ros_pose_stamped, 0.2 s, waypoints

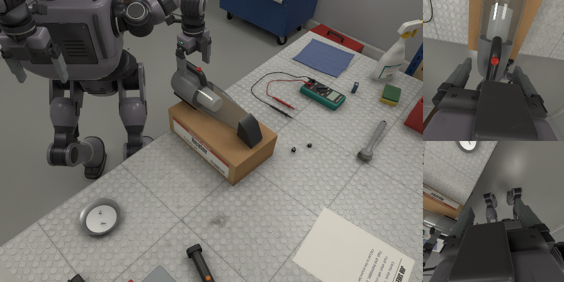R 399 58 386, 0 0 -100, 0 -100 0, 94. L 190 436 264, -1 1 -100, 69 -73 -1, 94. Camera 1057 450 906, -65 4 -76, 3 100 2
right_pose: {position: {x: 0.3992, y: 0.0582, z: 0.3863}, orientation: {x: -1.000, y: 0.000, z: 0.000, w: 0.000}}
right_gripper: {position: 0.0940}
left_pose: {position: {x: 0.1897, y: 0.4360, z: 0.2644}, orientation: {x: -0.929, y: -0.371, z: 0.001, w: 0.006}}
left_gripper: {position: 0.0937}

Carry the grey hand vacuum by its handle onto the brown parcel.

right_pose: {position: {x: 0.3992, y: 0.0581, z: 0.3865}, orientation: {x: -1.000, y: 0.000, z: 0.000, w: 0.000}}
left_pose: {position: {x: 0.1891, y: 0.4348, z: 0.3034}, orientation: {x: -0.929, y: -0.371, z: 0.001, w: 0.002}}
